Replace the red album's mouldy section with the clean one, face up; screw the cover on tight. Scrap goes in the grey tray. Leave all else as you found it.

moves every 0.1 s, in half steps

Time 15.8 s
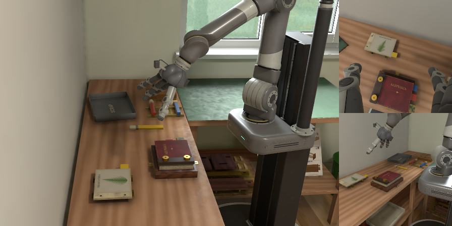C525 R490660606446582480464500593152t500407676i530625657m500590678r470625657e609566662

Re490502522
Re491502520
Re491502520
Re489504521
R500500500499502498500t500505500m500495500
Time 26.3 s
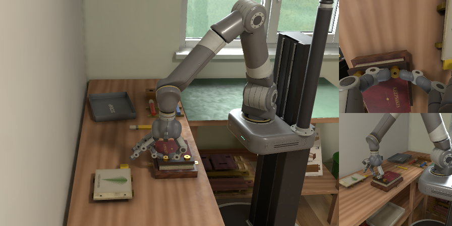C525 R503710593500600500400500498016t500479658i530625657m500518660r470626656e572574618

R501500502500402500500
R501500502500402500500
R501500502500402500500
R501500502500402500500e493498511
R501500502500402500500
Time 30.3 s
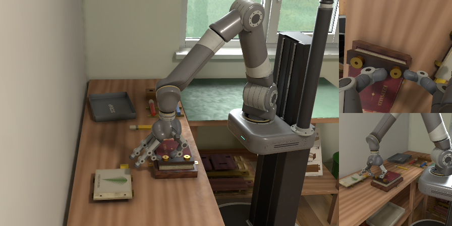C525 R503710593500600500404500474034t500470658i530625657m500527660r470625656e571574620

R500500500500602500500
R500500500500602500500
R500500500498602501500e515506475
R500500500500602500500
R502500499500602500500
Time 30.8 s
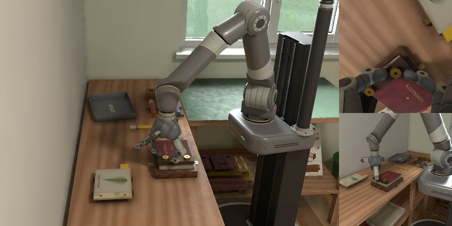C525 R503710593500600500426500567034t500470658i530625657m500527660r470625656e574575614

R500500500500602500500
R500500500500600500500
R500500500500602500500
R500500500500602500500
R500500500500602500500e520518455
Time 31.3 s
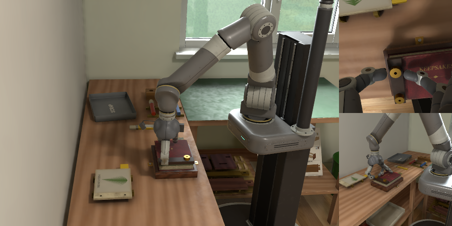C525 R503710593500600499516500599034t500470658i530625657m500527660r470625656e578578606

R500500500500602500500
R502500499502602499500
R501500502502602499500
R498502501500600500500
R500502500500602500500
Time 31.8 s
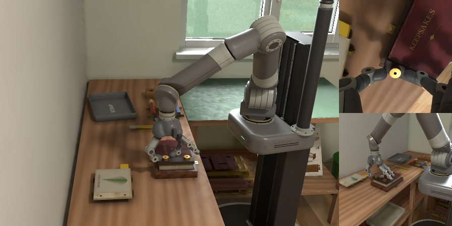C525 R503710593500600500592500540034t500470658i530625657m500527660r470625656e584585592

R500500500500602500500
R500500500500602500500
R500500500502594499500
R500500500502556499500
R500502500500518500500
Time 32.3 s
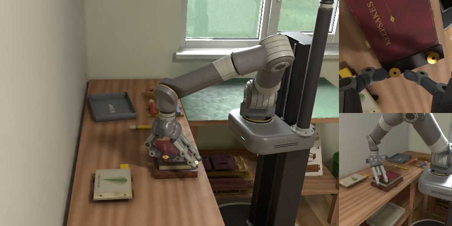C525 R503710593500600500594500466034t500470658i530625657m500527660r470625656e590597578

hold
hold
R499500503
Re503506493
hold
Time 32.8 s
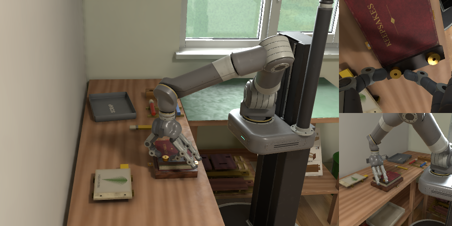C525 R503710593500600500594500466034t500470658i530625657m500527660r470625656e590597577

hold
hold
hold
Rt500506500m500495500
hold
Rm500495500
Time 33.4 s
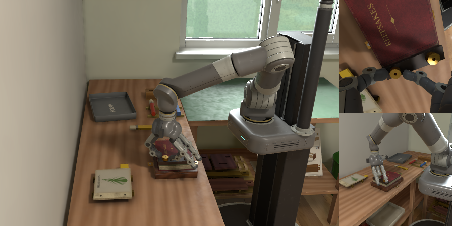C525 R503710593500600500594500466027t500474658i530625657m500524660r470625656e590598577

Rt500503500m500495500
Rt500502500m500495500
Rt500502500m500498500
Rt500501498i500499501m500495497r500499501
Rt500508495i500494505m500484491r500495504
Rt500515491i500493506m500474483r500493506
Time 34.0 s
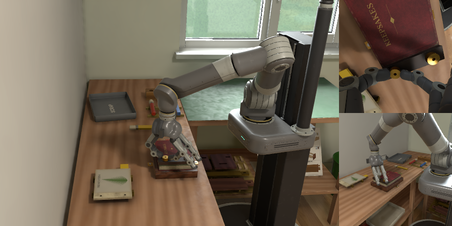C525 R503710593500600500594500466018t500477657i530622659m500519659r470622659e590598577

Rt500516491i500493506m500472482r500493506
Rt500518491i500492506m500472483r500492506
Ri500492506r500492506
Rt500515493i500492506m500475486r500492506
Rt500511494i500492505m500480489r500492505
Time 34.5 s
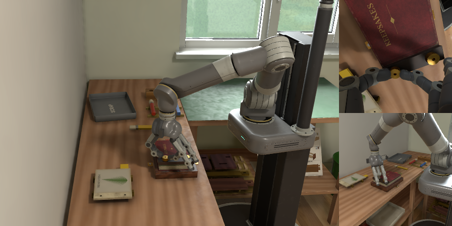C525 R503710593500600500594500466017t500478657i530611668m500519660r470611668e590597577

Rt500508496i500492505m500485492r500492505
Ri500514489r500514489
Ri500516487r500516488
Ri500516487r500516488
Ri500508492r500508493
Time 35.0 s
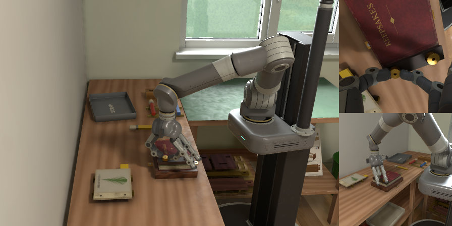C525 R503710593500600500594500466017t500478657i530624658m500519660r470623658e590597577

Ri500503497
Ri500501499
hold
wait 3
R500500500500458500500
R500500500500414500500
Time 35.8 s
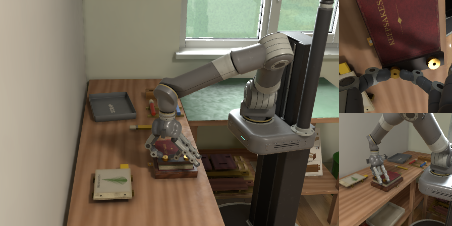C525 R503710593500600500599500488017t500478657i530624658m500519660r470626656e590595579

R501500502500402500500
R500500500500400500500
R500500500500400500500
R502500499500402500500
R502500499500402500500
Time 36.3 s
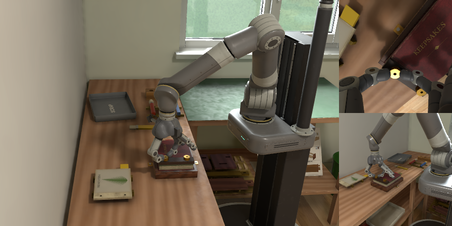C525 R503710593500600500566500575017t500478657i530624658m500518660r470626656e584584594

R502500499500402500500
R500500500500402500500
R502500499500402500500
R502500499500402500500
R503500501500402500500
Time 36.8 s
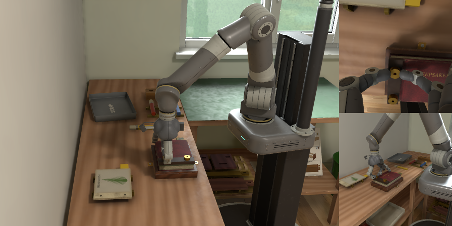C525 R503710593500600500476500597017t500478657i530624658m500518660r470626656e578578606

R501500502500400500500
R499500503500400500500
R499500503500402500500
R502500503500402500500
R502500503500402500500
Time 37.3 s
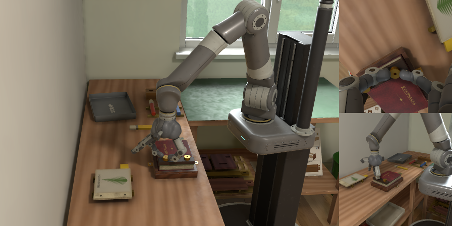C525 R503710593500600500406500535017t500478657i530624658m500518660r470626656e574575615

R500500504500402500500
R499500503502402499500
R499500503502402499500
R499500503500402500500
R499500503500402500500
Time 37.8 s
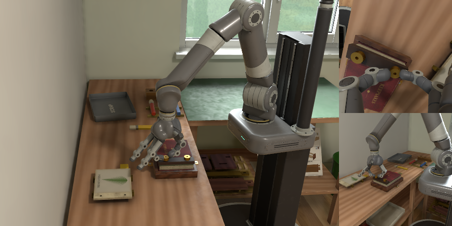C525 R503709593500600500418500443017t500478657i530624658m500518660r470626656e571574621

R499500503500402500500e496498512
R499500503500402500500
R499500503500402500500
R499500503500404500500
R499500503500402500500
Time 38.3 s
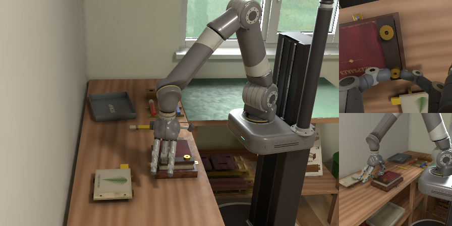C525 R503709593500600500499500400017t500478657i530624658m500518660r470626656e569573625

R499500503500402500500
R499500503500402500500
R499500503500402500500
R498500501502402499500
R498500501502402499500
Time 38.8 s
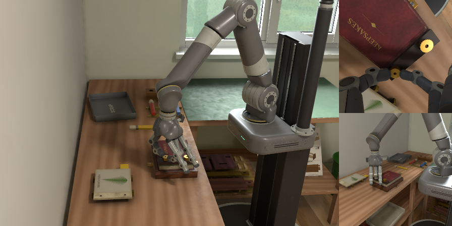C525 R503709593500600501582501442017t500478657i530624658m500519660r470626656e566573630

R498500501499402498500
R498500501499408498500
R500500500500444500500
Re501500495
hold
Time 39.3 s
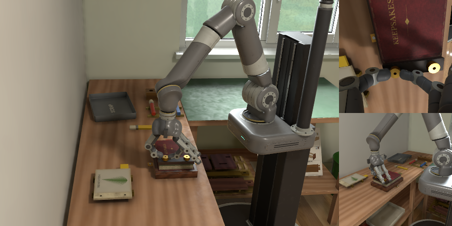C525 R503709593500600500600500492017t500478657i530624658m500518660r470626656e565573632

hold
R500500500500504500500t500506497i500501499m500489494
R500500500500506500500t500502499m500496498
R500500500500506500500t500499500i500501500m500501500
R500500500500508500500t500498500m500502500
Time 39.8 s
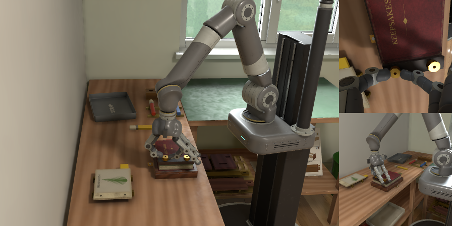C525 R503709593499600500599501488019t500477657i530623659m500520660r470626656e565573632

R500500500500516500500t500496500i500501499m500503500
R500500500499528498500t500495500m500504499
R500500500499558498500t500493501i500501499m500507500
R498500501500590500500t500496501i500502498m500505500r500499501
R500500500500602500500
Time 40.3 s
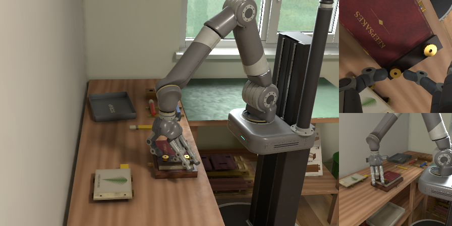C525 R503709593500600500578500438032t500471658i530622659m500527660r470626656e566573630

R500500500500602500500
R501500502500602500500i500503497
R501500502500602500500i500504496
R500500500500602500500
R500500500500602500500e511502479
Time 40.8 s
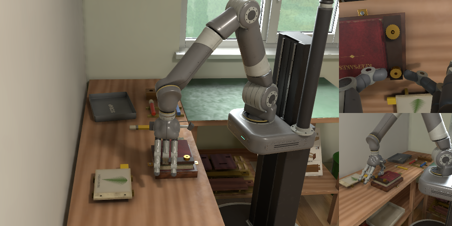C525 R503709593500600500490500401033t500471658i530622660m500527660r470625657e568573626

R500500500500602500500
R500500500500602500500
R500500500500602500500
R500500500498602501500
R500500500498602501500
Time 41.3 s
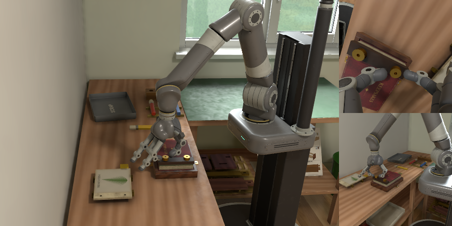C525 R503709593500600500411500455033t500471658i530622660m500527660r470625657e571574621

R501500502500602500500
R500500500500602500500e513504476
R500500500500602500500
R502500499500602500500
R500500500500602500500
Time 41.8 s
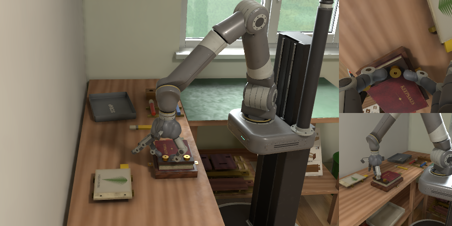C525 R503709593500600500414500550033t500471658i530622660m500527660r470625657e574575615

R500500500500602500500
R500500500500602500500
R500500500500602500500e517510466
R500500500500602500500
R500500500500602500500
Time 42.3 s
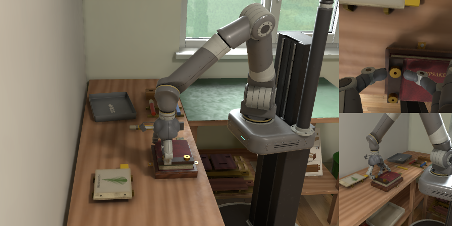C525 R503709593500600500496500600033t500471658i530622660m500527660r470625657e578577607

R500500500500602500500
R500500500500600500500
R500500500501600502500
R501502502500602500500
R501502502500602500500e525536441
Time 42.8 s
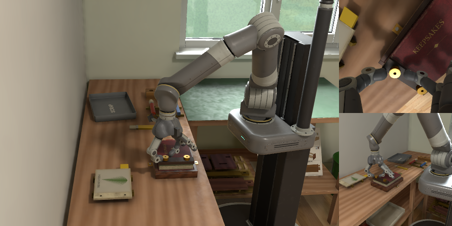C525 R503709594500600500581500558033t500471658i530622660m500527660r470625657e583583596

R500500500500602500500
R501500497500602500500
R500500500500602500500
R499500503500594500500
R500502500500556500500
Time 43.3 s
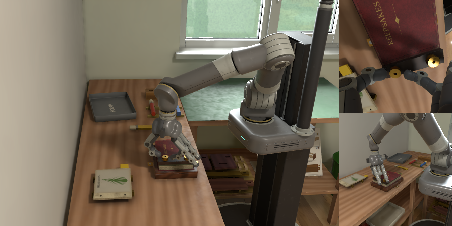C525 R503709593499600500595501470033t500471658i530622660m500527660r470625657e590596579

R500502500500518500500
R499500503
hold
hold
R500500500
Rt500505500i500503497m500495500
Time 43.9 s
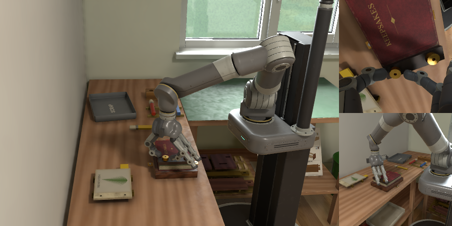C525 R503709593499600500594500467033t500471658i530622660m500527660r470625657e591597577

hold
Rm500495500
Rt500503500m500495500
Rt500503500m500495500
Rm500499500
Rt500501498m500495497r500499501
Rt500508495i500500499m500483491r500494505
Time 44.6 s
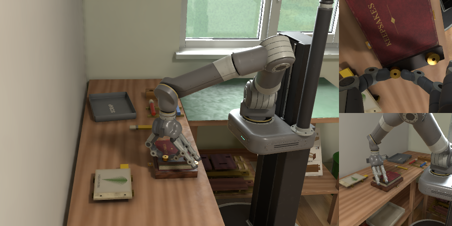C525 R503709593499600500594500467021t500476658i530621661m500520660r470625657e591597577

Rt500515491i500497503m500473484r500493506
Rt500517490i500494505m500472482r500493506
Rt500518490i500494505m500471482r500492506
Ri500493505r500492506
Ri500494504r500492506
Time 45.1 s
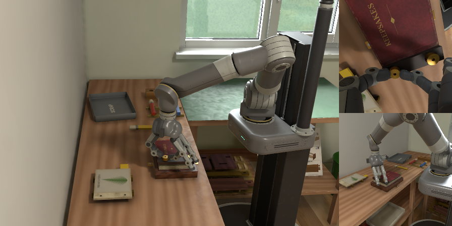C525 R503709593499600500594501467017t500478657i530612668m500518660r470613666e591597577

Ri500496503r500492505
Rt500518490i500494504r500492505
Ri500513489r500514489
Ri500516487
Ri500516487r500516488
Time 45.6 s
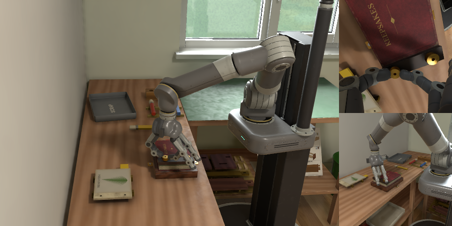C525 R503709593499600500594500467017t500478657i530623659m500518660r470620661e591597577

Ri500507494r500508493
Rr500504496
Ri500498502
Rr500504496
hold
hold
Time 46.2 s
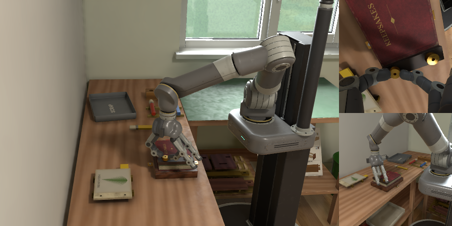C525 R503709593499600500594501467017t500478657i530625657m500518660r470624658e591597577

hold
R498500501502458499500
R498500501502414499500e479452550
R500500500499402498500
R500500500500400500500
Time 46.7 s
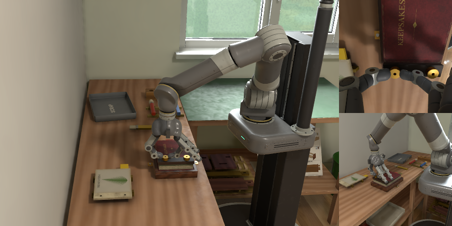C525 R503709593500600500598500518017t500478657i530625657m500518660r470625657e587589586

R501500497500400500500
R501500497500402500500
R502500499500402500500
R502500499500402500500
R502500499500402500500
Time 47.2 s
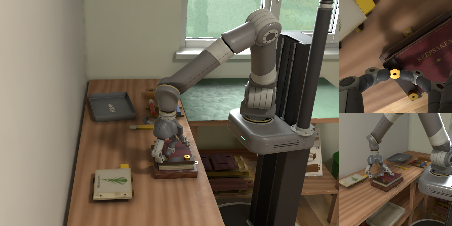C525 R503709593499600500541500591017t500478657i530625657m500518660r470625657e581580601

R502500499500402500500
R502500499502402499500
R501500502502402499500
R501500502500402500500
R501500502500402500500
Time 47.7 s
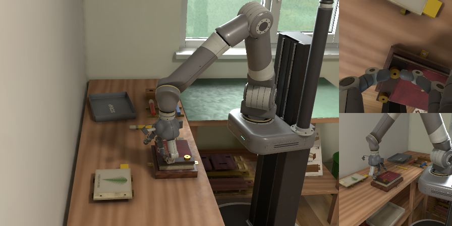C525 R503709593500600500449500586017t500478657i530625657m500518660r470625657e576576611

R502500503500402500500
R502500503500404500500
R502500503500404500500
R502500503500402500500
R502500503500402500500
